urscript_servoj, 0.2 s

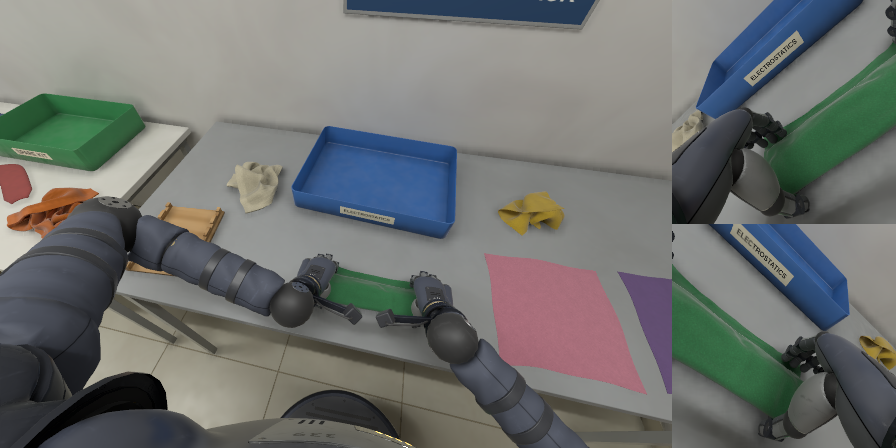R joints -1 30 -42 127 -12 -76 51, 399 -128 19, 12 0 -99, 99 1 12, 78, tips 15 0 125, 21 93 125, 4 93 126, -13 93 122, -27 92 108. L joints 63 36 -114 124 3 -79 104, 406 85 19, 12 -2 -99, -99 11 -12, 78, tips 15 0 124, 21 -93 125, 3 -93 125, -13 -94 122, -27 -95 107. Torso joints 787. Base. Head 10 52. Camera 124 13 641, 61 11 -79, 17 -98 0
servoj([-0.0183, 0.5253, -0.7355, 2.2154, -0.2147, -1.3292, 0.8986]) # right
rq_move(49) # right
set_thumb([0.015, 0.000, 0.125]) # right
set_index([0.021, 0.093, 0.125]) # right
set_middle([0.004, 0.093, 0.126]) # right
set_ring([-0.013, 0.093, 0.122]) # right
set_little([-0.027, 0.092, 0.108]) # right
servoj([1.1031, 0.6354, -1.9849, 2.1652, 0.0559, -1.3815, 1.8157]) # left
rq_move(47) # left
set_thumb([0.015, 0.000, 0.124]) # left
set_index([0.021, -0.093, 0.125]) # left
set_middle([0.003, -0.093, 0.125]) # left
set_ring([-0.013, -0.094, 0.122]) # left
set_little([-0.027, -0.095, 0.107]) # left
set_torso([0.787])
set_base([0.000, 0.000, 0.0000])
set_head([0.1753, 0.9092])

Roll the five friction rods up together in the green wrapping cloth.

servoj([-0.0197, 0.5255, -0.7362, 2.2137, -0.2178, -1.3255, 0.9004]) # right
rq_move(60) # right
set_thumb([0.015, 0.003, 0.125]) # right
set_index([0.021, 0.091, 0.125]) # right
set_middle([0.004, 0.092, 0.125]) # right
set_ring([-0.012, 0.089, 0.122]) # right
set_little([-0.027, 0.091, 0.109]) # right
servoj([1.1022, 0.6279, -1.9817, 2.1636, 0.0650, -1.3982, 1.8147]) # left
rq_move(64) # left
set_thumb([0.015, -0.006, 0.125]) # left
set_index([0.021, -0.091, 0.125]) # left
set_middle([0.004, -0.092, 0.125]) # left
set_ring([-0.013, -0.089, 0.122]) # left
set_little([-0.027, -0.091, 0.109]) # left
set_base([0.000, 0.000, -0.0001])
set_head([0.1768, 0.9088])
